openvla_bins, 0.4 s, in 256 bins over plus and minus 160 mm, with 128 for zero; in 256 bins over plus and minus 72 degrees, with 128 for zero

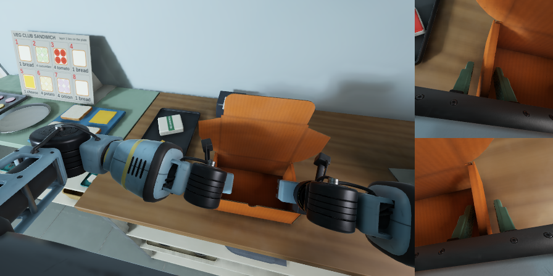R 239 144 507, 12 13 98, 98 13 -13, 36. L 16 118 534, 10 14 99, 98 15 -12, 36. Base. Camera 492, 0 -70 -71

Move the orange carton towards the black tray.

128 114 111 128 128 128 83 128 113 111 128 128 128 83 128 128 128
